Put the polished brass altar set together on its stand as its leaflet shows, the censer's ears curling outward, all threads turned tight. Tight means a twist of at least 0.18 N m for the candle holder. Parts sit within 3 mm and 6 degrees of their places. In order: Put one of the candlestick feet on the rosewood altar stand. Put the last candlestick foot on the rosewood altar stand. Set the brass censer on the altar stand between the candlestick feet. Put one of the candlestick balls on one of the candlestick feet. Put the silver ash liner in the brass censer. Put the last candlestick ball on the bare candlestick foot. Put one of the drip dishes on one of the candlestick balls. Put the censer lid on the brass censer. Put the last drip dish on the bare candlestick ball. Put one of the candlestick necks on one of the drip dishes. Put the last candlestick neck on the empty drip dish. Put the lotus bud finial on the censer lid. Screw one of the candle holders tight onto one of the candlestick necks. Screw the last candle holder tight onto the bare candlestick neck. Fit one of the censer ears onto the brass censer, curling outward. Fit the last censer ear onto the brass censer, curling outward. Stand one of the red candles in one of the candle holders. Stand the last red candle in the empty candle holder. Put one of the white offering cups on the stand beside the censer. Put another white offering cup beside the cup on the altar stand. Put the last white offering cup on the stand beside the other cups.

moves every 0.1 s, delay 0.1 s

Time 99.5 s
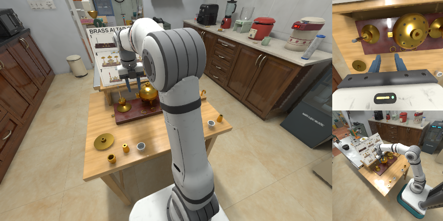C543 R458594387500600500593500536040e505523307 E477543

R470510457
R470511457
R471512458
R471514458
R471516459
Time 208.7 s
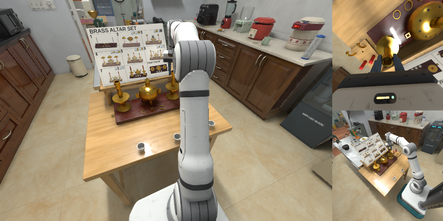C543 R511590424500600501401500514030e519533331 E477543

hold
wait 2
R499500500500524500500
R499500500500547500500
R499500500500555500500
R499500500500556500500
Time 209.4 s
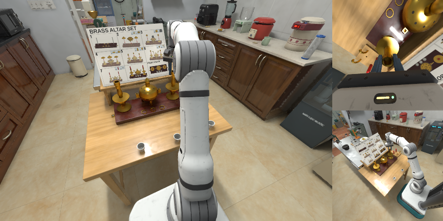C543 R511590424500600501411500546029e519533331 E477543

R499500500500557500500
R499500500500557500500
R499500500500556500500
R499500500500556500500
R499500500500557500500
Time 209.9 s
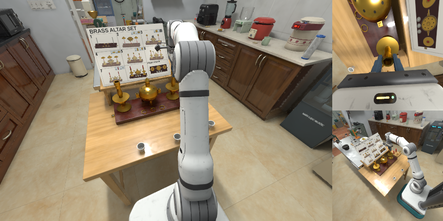C543 R511590424500600500494500600029e519533332 E477543

R499500500500557500500
R499500500500556500500
R499500500501556500500
R500500500501557500500
R500500500500557500500
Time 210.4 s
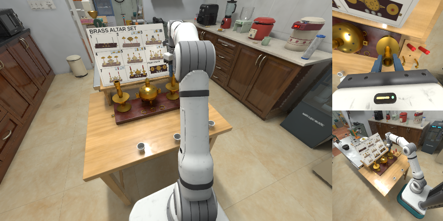C543 R511590424499600500589500546029e519533331 E477543

R500500500500557500500
R500500500500556500500
R500500500500556500500
R500500500500556500500
R500500500500556500500
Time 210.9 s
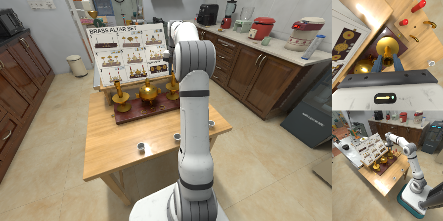C543 R511591424499600500589501455029e519533332 E477543

R500500500500556500500
R500500500500556500500
R500500500500556500500
R500500500500555500500
R500500500500555500500
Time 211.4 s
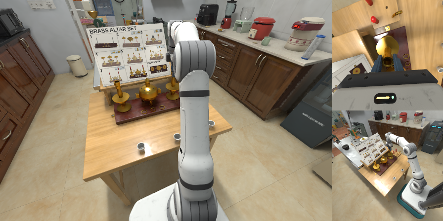C543 R511591424499600501506501400029e519533331 E477543

R500500500500556500500
R500500500500556500500
R500500500500556500500
R500500500500552500510
R500500500500533500500
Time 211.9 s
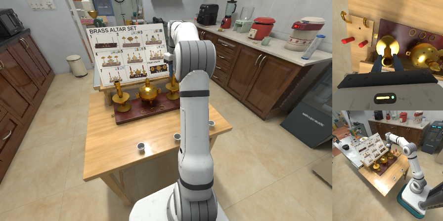C543 R511591424499600501417500444029e519533331 E477543

R500500500500512500500
hold
hold
hold
R500500499500477500500
R500500499500454500500
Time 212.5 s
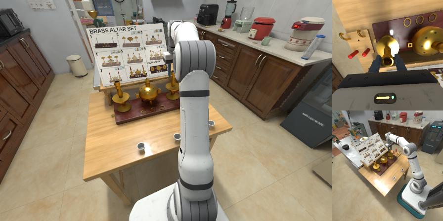C543 R511591424499600501404500471039e519533331 E477543

R500499500500445500500
R500499500500444500500
R500500500500444500500
R500500500500444500500
R500500500500444500500
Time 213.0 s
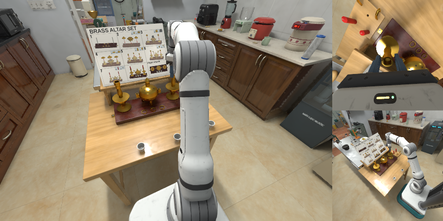C543 R511591424499600501479501402039e519533331 E477543

R500500500500444500500
R500500500500444500500
R500500500500444500500
R500500500500444500500
R500499499500445500500
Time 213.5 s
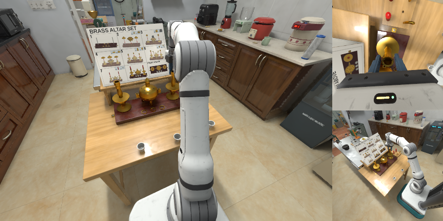C543 R511591424499600501567501426039e519533331 E477543

R500499499500445500500
R500500500500444500500
R500500500500444500500
R500500500500444500500
R500499500500444499500
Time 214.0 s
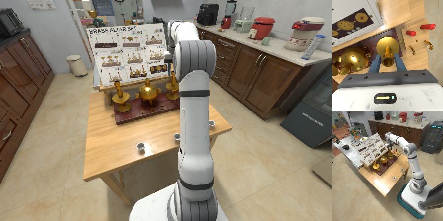C543 R511591424499600501598501520039e519533331 E477543

R500500500500444499500
R500500500500444500500
R500500500500444500500
R500500500500445500500
R500500500500445500500
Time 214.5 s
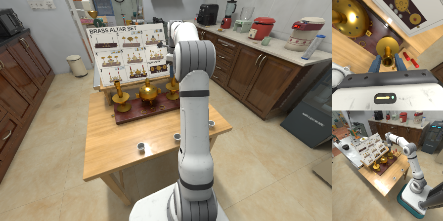C543 R511591424499600500522500598039e519533331 E477543

R501499500500444500500
R500499500500444500500
R500500499500444500500
R500500500500444500500
R500500500500444500500
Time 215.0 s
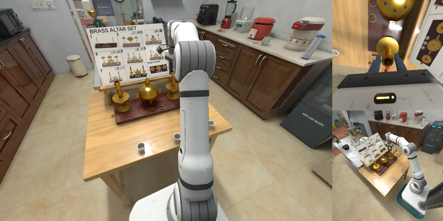C543 R511591424499600500434499575039e519533331 E477543

R500500500500448500500
R500500500500467500500
hold
hold
R500499499500500500461
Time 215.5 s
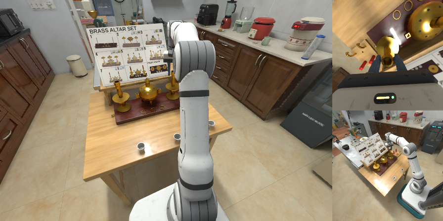C543 R511591424500600500401500514039e519533332 E477543

hold
R500500500
hold
hold
hold
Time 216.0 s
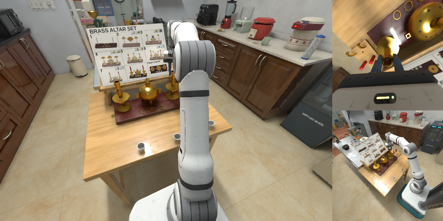C543 R511591424500600500401500514030e519533332 E477543

R500500500500523500500
R500500500500547500500
R500500500500555500500
R500500500500555500500
R500500500500556500500
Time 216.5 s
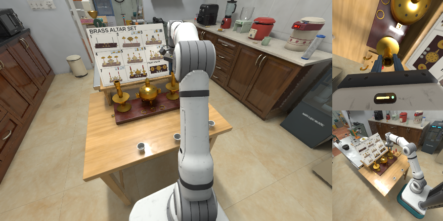C543 R511591424500600500429500570030e519533331 E477543

R500500500500556500500
R500500500500555500500
R500500500500555500500
R500500500500556500500
R500500500500556500500
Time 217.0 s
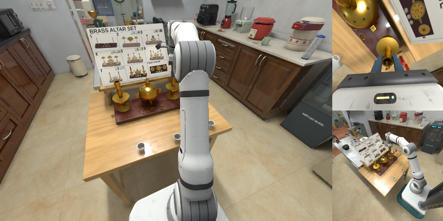C543 R511591424499600500525500597030e519533332 E477543

R500500499500555500500
R500500499500555500500
R500500499500556500500
R500500499500556500500
R500500499500555500500
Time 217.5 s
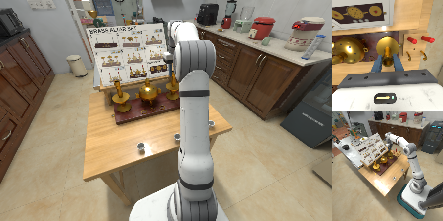C543 R511591424499600501598501518030e519533331 E477543

R500500499500555500500
R500500499500556500500
R499500499500553500500
R499500499500539500500
R499500499500525500500
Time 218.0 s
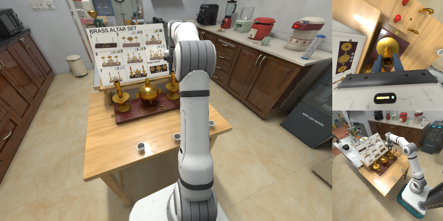C543 R511591424499600501576501435030e519533331 E477543

R499500499500518500500
R499500499500516500500
R499500499500516500500
R499500499500516500500
R499500499500516500500
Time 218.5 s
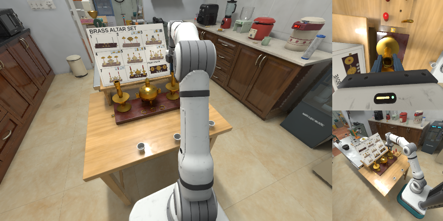C543 R511591424499600501550501413030e519533331 E477543

R499500499500516500500
R499500499500517500500
R499500499500516500500
R499500499500512500500
R499500500500508501500
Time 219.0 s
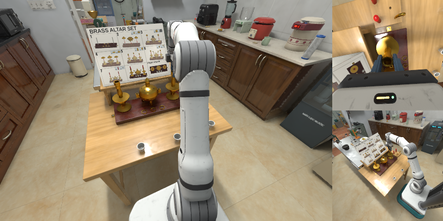C543 R511591424500600501523501403030e519533331 E477543

R500500500500506501500
R500500500500506500500
R500500500500506500500
R500500500500506500500
R500500500500510500500
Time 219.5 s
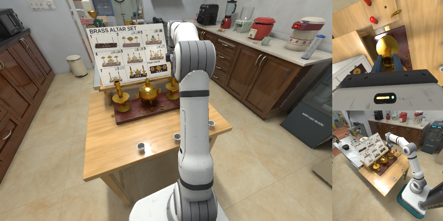C543 R511591424499600500512501401029e519533331 E477543

R500500500500514500500
R500500500500516500500
R500500500500517500500
R500500500500517500500
R500500500500516500500
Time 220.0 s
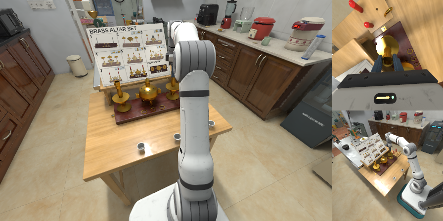C543 R511591424499600501483500401029e519533331 E477543

R500500500500500500500
hold
hold
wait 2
R500500500500499500513
hold
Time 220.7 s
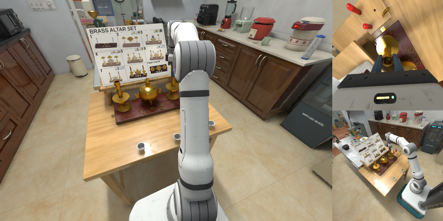C543 R511591424499600500482500402029e519533332 E477543

hold
hold
hold
hold
R500490500
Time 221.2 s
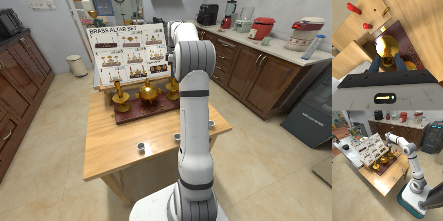C543 R511591424499600500483500401042e519533332 E477543

R501481500
R502476500500502500500
R507478500500505500497
R521487500500512500500
R537497501500519500500
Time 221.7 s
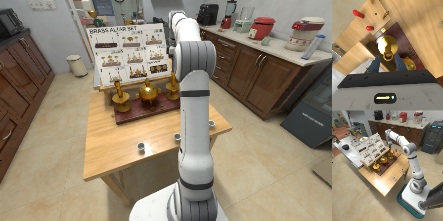C543 R514581424499600501478500403039e520534332 E477543

R548506502500523500496
R552511501500524500492
R554515501500524500500
R553518501500524500497
R551523501500525499500
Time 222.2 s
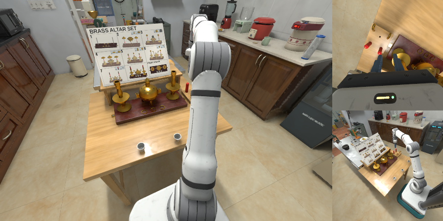C543 R540586426499600501439500421028e529534333 E477543

R547528501500526499500
R539536501500525500500
R530541501500523500500
R517535500501517499500
R507526500501510499500
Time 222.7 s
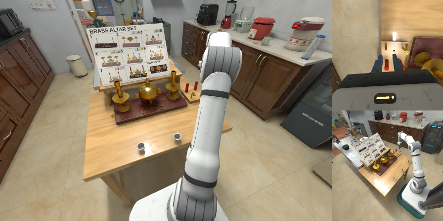C543 R561604426499600500410499456028e539538336 E477543

R501513500500505500500
hold
R500500500
hold
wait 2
R500507500
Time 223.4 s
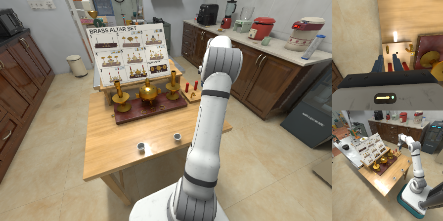C543 R562610426499600501407499462028e539539337 E477543

R500516500
R500525499
R499529499
R500525500
R500518500
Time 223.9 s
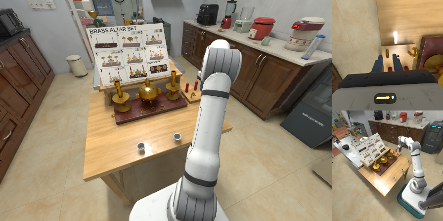C543 R562619426499600501407499462028e540540338 E477543

R500509499
hold
hold
R500499500500500500472
hold
R500500500
